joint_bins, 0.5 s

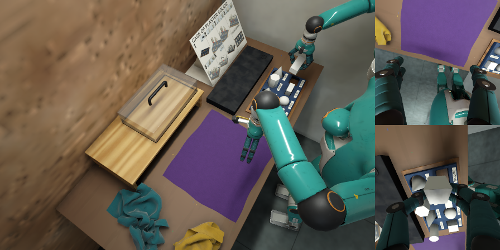R joints 84 112 -87 126 -81 71 52, 305 -429 146, -3 -1 -100, -93 36 2, 35, tips 0 -25 145, 12 27 146, -12 26 146. L joints 120 67 -91 105 -64 86 -29, 431 170 297, 0 0 -100, 1 -100 0, 126, tips 0 75 145, 12 -74 147, -12 -74 147. Torso joints 476. Base. Camera 469 633 1121, 21 -47 -86, -93 -36 -4

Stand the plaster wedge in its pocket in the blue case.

108 126 117 139 105 102 107 40 128 128 128 128 128 128 128 128 128 128 128 128 128 128 128 128 255 128 128 128 128 128 128 128 128 128 128 128 128 128
